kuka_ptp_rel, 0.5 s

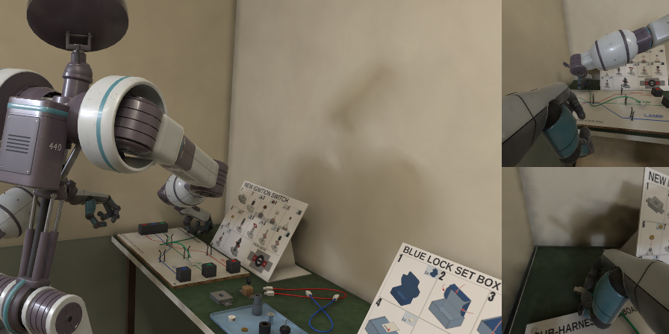R joints 79 1 -93 52 30 -80 136, 868 78 810, 30 15 -94, 45 -89 0, 0, tips 24 44 133, 27 72 136, 9 56 78. L joints -5 19 14 132 54 -68 3, 462 222 921, 10 -50 -86, -97 14 -19, 9, tips 24 -37 133, 26 -80 135, 8 -54 93. Torso joints 540. Base. Camera -975 -980 1481, 90 41 -17, 42 -91 6

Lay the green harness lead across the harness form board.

R: PTP_REL {A1 -0.69, A2 -0.78, A3 0.01, A4 -1.86, A5 -0.50, A6 1.08, A7 -0.18}
R: SET_thumb({thumb_x 0.5, thumb_y 2.7, thumb_z -0.9})
R: SET_index({index_x 0.2, index_y -2.6, index_z -2.3})
L: PTP_REL {A1 0.26, A2 0.06, A3 -0.03, A4 -0.15, A5 0.03, A6 -0.07, A7 0.06}
